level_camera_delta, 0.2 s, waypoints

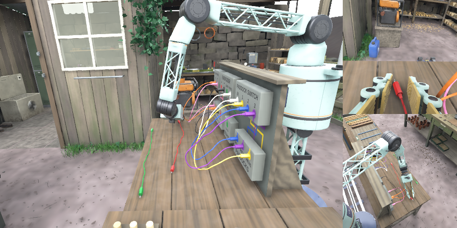R 32 453 1262, 20 50 84, 97 0 -23, 32. Camera 494, -1 32 95, 100 4 0

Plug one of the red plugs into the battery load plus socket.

R501512504500499500500
